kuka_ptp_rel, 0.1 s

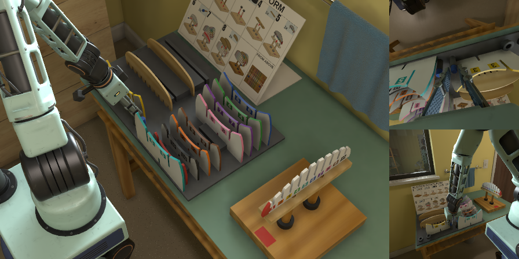R joints -79 37 -28 134 -60 3 117, 336 271 85, 37 -1 -93, 1 100 0, 24. Torso joints 379. Base. Camera -65 -584 1195, 36 49 -80, 80 -60 -1

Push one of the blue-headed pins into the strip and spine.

PTP_REL {A1 0.04, A2 0.00, A3 0.08, A4 -0.04, A5 0.03, A6 0.07, A7 -0.02}
